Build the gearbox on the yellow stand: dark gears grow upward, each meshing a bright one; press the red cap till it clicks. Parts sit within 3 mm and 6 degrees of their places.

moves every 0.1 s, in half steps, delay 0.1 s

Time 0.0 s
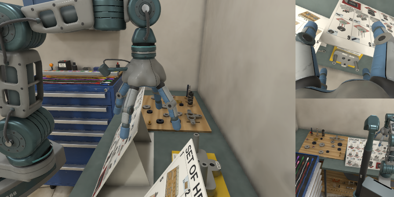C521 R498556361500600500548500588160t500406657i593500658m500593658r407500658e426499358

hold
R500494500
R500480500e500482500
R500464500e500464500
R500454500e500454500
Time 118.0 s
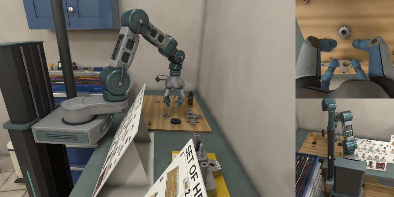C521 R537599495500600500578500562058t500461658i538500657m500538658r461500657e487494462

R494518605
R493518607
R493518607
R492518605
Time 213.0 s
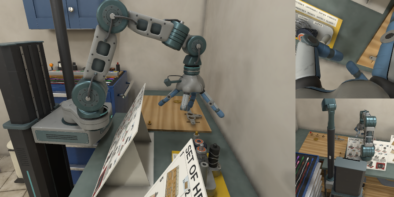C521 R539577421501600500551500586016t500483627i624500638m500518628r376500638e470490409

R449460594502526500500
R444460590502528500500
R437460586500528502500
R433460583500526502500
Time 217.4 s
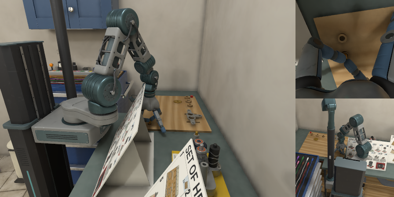C521 R502620466500600500583500556002t500490628i623500639m500511628r377500639e476494435

R500498500i495500504r505500504
R500488500i496500504m500494496r507500505
R500474500i493500505m500493494r507500505
R500456500t500504496i493500505r507500505
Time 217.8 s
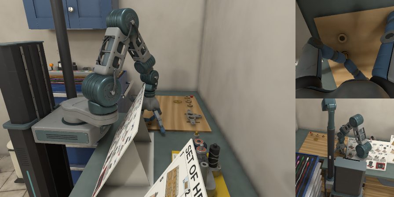C521 R502618466500600500583500556001t500490628i618500644m500511628r384500644e475493434

R500438500t500505496m500492493r506500504
R500416500t500505495i494500504r506500504
R500402500i493500504m500491492r506500504
R500396500t500506495i493500504r506500504
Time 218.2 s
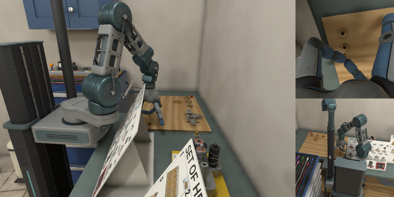C521 R502603466501600500583499556001t500490628i610500649m500511628r391500649e466488423

R502394500i493500504m500490491r506500504
R502390500t500506494i493500504r507500504
R502390500
R505396495i495500502m500490490
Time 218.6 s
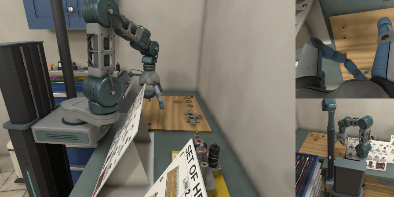C521 R502580466501600501583499556001t500491628i602500654m500511628r398500654e458487414

R512404487
R526424468i498500501r503500501
R541448447
R551478427
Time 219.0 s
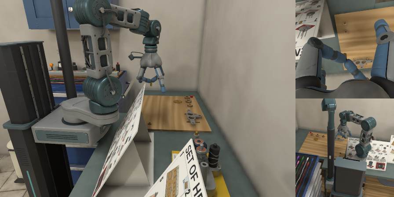C521 R506561461500600501583499556001t500491628i598500655m500511628r401500655e455487410

R557500415498498500500
R558514411
R556524410500498498500
R551528408500498498500
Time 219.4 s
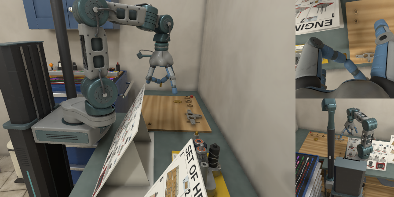C521 R517562443500600500582500557001t500491628i598500656m500511628r403500656e455487408

R549530407
R545530406498498498500
R542530404498496498500
R540530402
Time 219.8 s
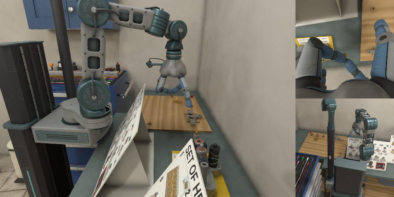C521 R527568423500600500581500558001t500491628i598500656m500511628r403500656e459487406

R538530403500498500500
R534528402500498498500e529514470
R529528400500498498500
R525528399500498498500
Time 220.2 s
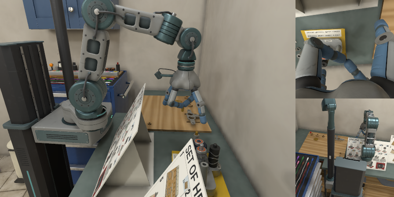C521 R535574401500600501580500560001t500491628i598500656m500511628r403500656e466490400

R525530399498498498500
R521530398498498498500
R516530397
R515530399500498498500
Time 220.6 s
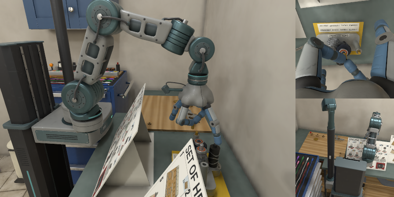C521 R539581380500600501579500561001t500491628i598500656m500511628r403500656e472494392

R512530406
R509528421
R504526438498500500500
R502522461
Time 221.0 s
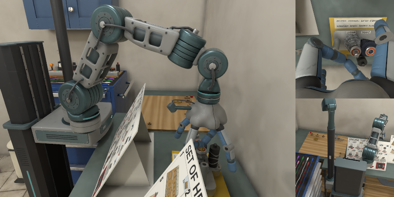C521 R541587361500600501578499562001t500491628i598500656m500511628r403500656e478499384

R502518479
hold
R500502498
R500500500
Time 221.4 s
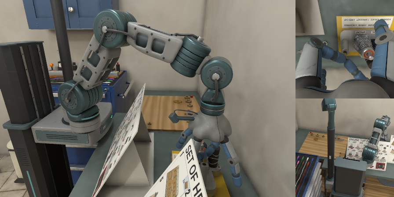C521 R541590356500600500578500562001t500491628i598500656m500511628r403500656e479500383

hold
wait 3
R500500502
hold
hold
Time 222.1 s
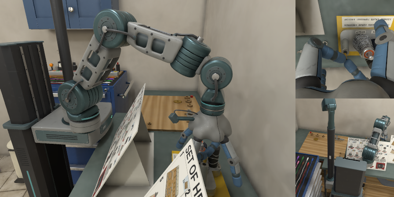C521 R541590357500600500578500562001t500491628i598500656m500511628r403500656e479500383

hold
R500504502
R500510502
R500512500
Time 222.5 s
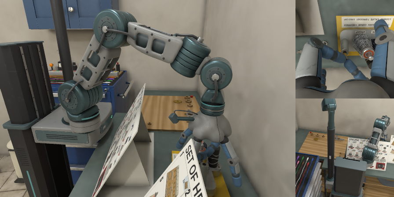C521 R542591357500600500578500562001t500491628i598500656m500511628r403500656e479500383

R498512498
R498514498
R498516500
R498520500
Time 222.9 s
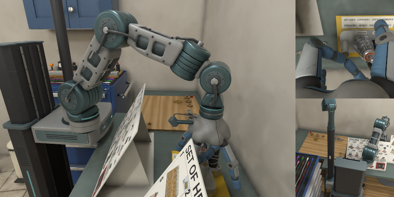C521 R541593357501600500578500562001t500491627i598500656m500511628r403500656e479501382

R498526498t500505496i499500500m500489490
R498524498
R498524498
R498524500t500506496m500490493
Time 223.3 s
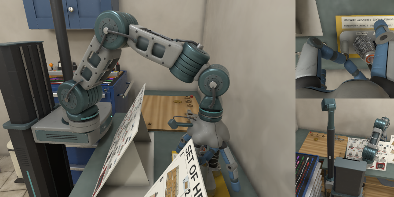C521 R541595357501600500578499562002t500490626i597500656m500511626r403500656e480501382

R498520500
R498514500
R498506500
R500502500
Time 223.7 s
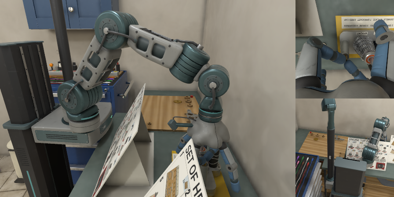C521 R541595357501600500578500562002t500490626i597500656m500511626r403500656e480501382

R500498500
hold
hold
R498498498t500505496m500492494
R498496498t500502499m500497498
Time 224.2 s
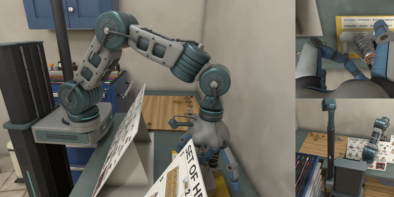C521 R541594357500600500578500562001t500490627i597500656m500511628r403500656e480501382

R500490500t500499500m500501500
R501480504t500496499m500503499
R502464518t500494500m500506499
R505454534t500494500i512500494m500505500r488500494
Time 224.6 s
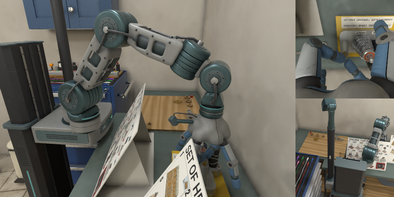C521 R541590358500600500578500562007t500487627i597500656m500513627r403500656e479500384

R507454547i515500492r482500490
R508462549i519500489r482500489e490490520
R506474540i516500488r486500490
R505484524i513500490r489500491
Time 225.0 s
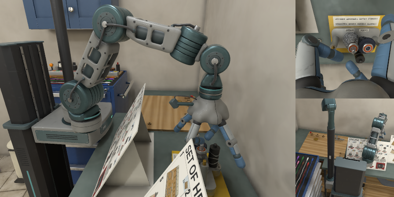C521 R543582367500600500578500562014t500484627i616500645m500516628r385500645e476497388

R502492512r492500493
Ri504500496
Ri502500498
hold
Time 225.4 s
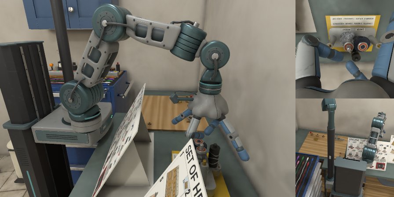C521 R543581369500600500578500562014t500484627i623500639m500516628r377500639e476497389

Rr499500499
hold
Rt500498505i499500501m500502504r501500501
Rt500483520i492500506m500517520r508500507
Rt500458531i481500514m500546532r519500514
Rt500434525i474500517m500564527r526500517
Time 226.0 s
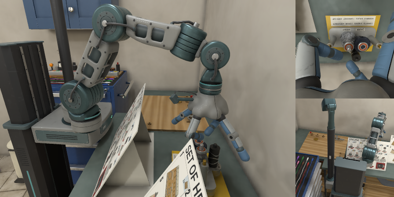C521 R543581369500600500578500562030t500475640i620500642m500524639r380500641e476497389

Rt500441510i477500513m500559512r523500513
hold
Rt500485497i493500503m500520496r507500503
hold
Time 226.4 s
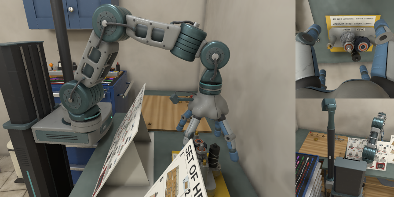C521 R543581369500600500578500562158t500410658i595500656m500587659r404500656e476497389

Rm500505499
R501500506t500512500i487500500m500488499r513500500
R503502518m500488500
R505506538t500511500i488500500m500489500r512500500
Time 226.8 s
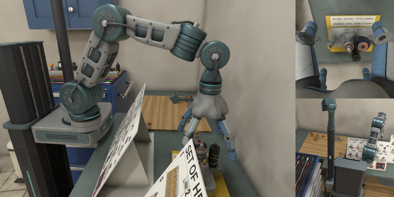C521 R543581370500600500578500562155t500413658i588500658m500587658r412500658e476497389

R510510559t500511500i489500500m500489500r512500500
R514512579500498500500t500512500i488500500m500488500r512500500
R515514599t500511500i489500500m500489500r512500500
R515518607t500511500i489500500m500489500r512500500
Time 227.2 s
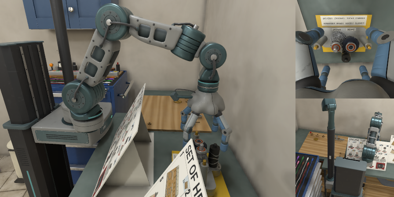C521 R546583384500600500578500563126t500428658i574500658m500573658r426500658e478496396

R516522611t500511500i489500500m500489500r512500500
R517524609500498500500t500511500i489500500m500489500r512500500
R517526609t500511500i489500500m500489500r512500500
R517526609t500512500i488500500m500488500r512500500
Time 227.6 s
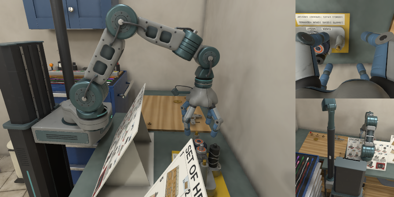C521 R549588407500600499577500563101t500441658i561500658m500561658r440500658e483496406

R517526609t500505500i489500500m500490500r505500500
R517526609502498500500t500505500i495500500m500495500r505500500
R515528609t500501500i499500500r501500500e530520547
R517526607t500506499i494500499m500494499r508500499
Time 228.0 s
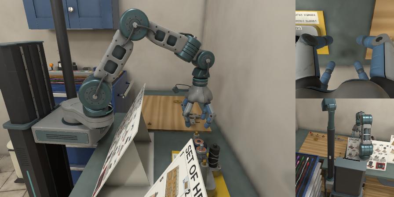C521 R553594431500600500577500564083t500449658i551500658m500551658r448500658e491499417

R517526607500498498500t500501500i498500500m500498500r503500500
R517526609t500506499i491500499m500492499r508500499
R515526609500498500500t500499500i501500500m500501500r499500500
R517526607
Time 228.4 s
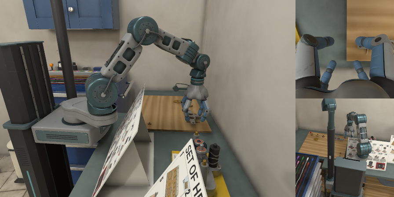C521 R557600454500600499576500565073t500454657i546500657m500546657r454500657e498504431

R517526609502498500500i503500500
R515526599
R513524585
R510522561
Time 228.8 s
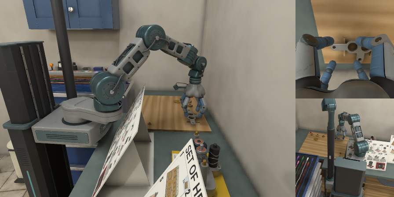C521 R561605476500600500576500565078t500452657i549500657m500549657r452500657e504510445

R505520538
R503512518
R501506506
hold
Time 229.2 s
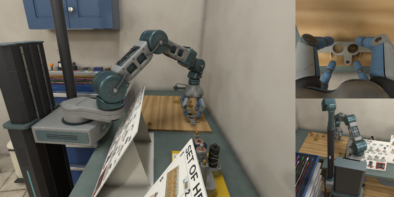C521 R562609483500600500576500565078t500452657i549500657m500549657r451500657e506513449

hold
hold
hold
R500514500
R500526500
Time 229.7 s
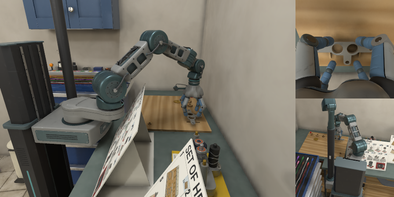C521 R562609483500600500576500565078t500452657i549500657m500549657r451500657e506513449

R500528500
R500520500
R500514500
R500510500
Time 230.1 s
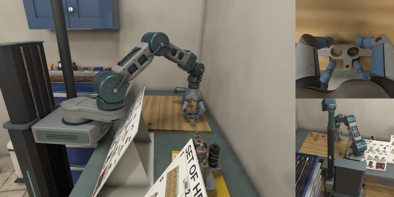C521 R562614483500600500576500565078t500452657i549500657m500549657r451500657e508515450

R500506500
hold
hold
Rt500505500i495500500m500495500r504500500
R500502498
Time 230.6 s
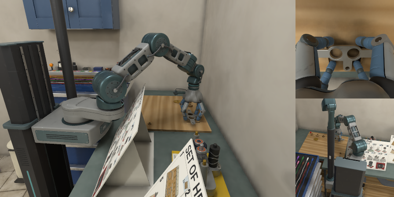C521 R562615483500600500576500565077t500452657i548500657m500548657r452500657e508515450

Rt500505500m500495500r504500500
Rt500505500i495500500m500495500r504500500
Rt500505500i495500500m500495500r504500500
Rt500499500m500501500r504500500
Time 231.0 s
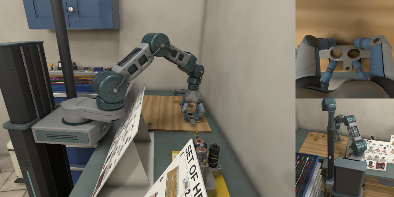C521 R562616483500600500576500565066t500458657i543500657m500543658r456500657e508515450

Rt500503499i495500499m500495499r504500499
Rt500511497i484500495m500482495r516500496
Rt500519494i473500490m500471490r527500491
R500498500t500520493i469500488m500468487r531500488
R500486500
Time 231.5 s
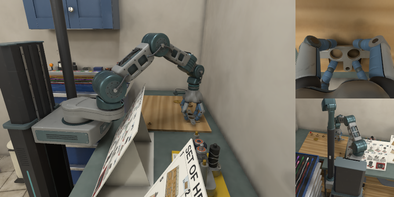C521 R562616483500600500576500565062t500461656i540500657m500542657r458500657e508515450

R499474494i472500489
R495464476m500469488
R493456456
R488454431500502500500
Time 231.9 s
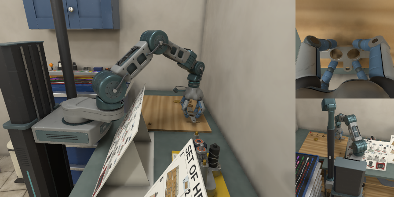C521 R561609478500600500576500565061t500461656i540500657m500541657r459500657e505511446

R485458411e468466433
R485460401e467472427
R484458397
R484458399
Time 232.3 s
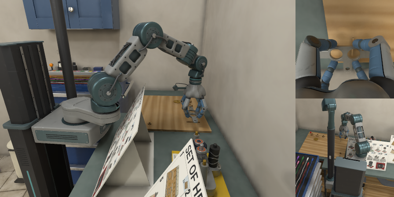C521 R558600458501600500576499565061t500461656i540500657m500541657r459500657e498504431

R484458399
R484460399498502502500
R484460399
R482460400500502500500
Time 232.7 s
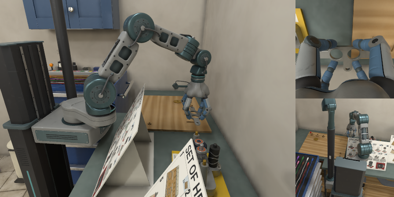C521 R554591437500600500577500564061t500461656i540500657m500541657r459500657e490498418

R484460397500502500500
R483466395
R483474395
R483478395
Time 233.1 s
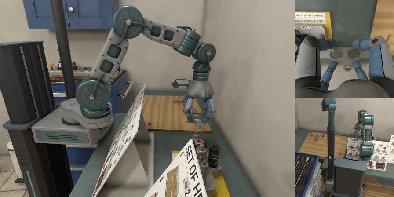C521 R550584414500600500577500564061t500461656i540500657m500541657r459500657e482495407

R483478393500502500500
R483480393
R483482395498502500500
R485486405
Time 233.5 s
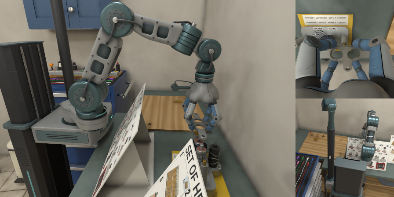C521 R546580391500600500578499563061t500461656i540500657m500541657r459500657e477494398

R486496419
R490514441
R495530464
R497532484t500518494i472501489m499469488r530501488e503512485
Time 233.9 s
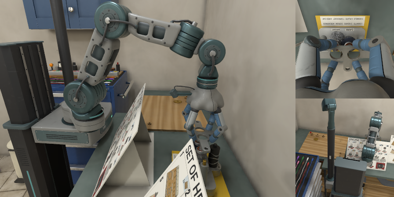C521 R544582378500600500578500563061t500461656i539500657m500541657r459500657e477495393

R499524494i472501489m499469488r530501488e502510489
R498512498i472501489m499469488r530501488e502504498
R500504502i472501489m499469488r530501488
Ri472501489m498469488r530501488
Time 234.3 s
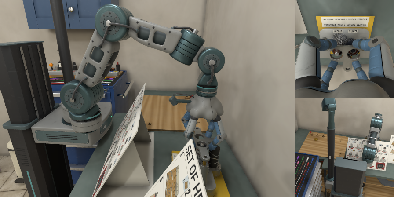C521 R544586378500600500578500563061t500461656i540500657m500541657r459500657e477497392

Ri472501489m498469488r530501488
Ri472501489m498469488r530501488
R500502502i472501489m498469488r530501488
R500506502500502500500i472501489m498469488r530501488
R500508502i472501489m498469488r530501488
